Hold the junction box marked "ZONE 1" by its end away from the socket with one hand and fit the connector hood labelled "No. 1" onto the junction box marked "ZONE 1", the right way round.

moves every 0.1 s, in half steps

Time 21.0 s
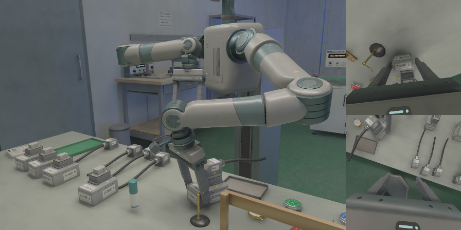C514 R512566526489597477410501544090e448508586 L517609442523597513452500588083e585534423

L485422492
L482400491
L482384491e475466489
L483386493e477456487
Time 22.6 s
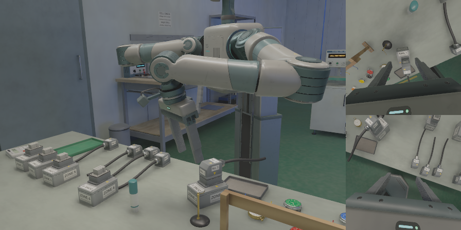C514 R512566526489597477410501544090e448508586 L511577439523597513452500588083e580521420

hold
hold
hold
hold
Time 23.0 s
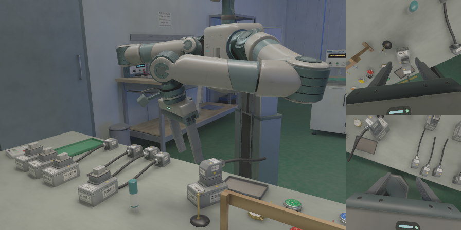C514 R512566526489597477410501544090e448508586 L511577439523597513452500588083e580521420

done
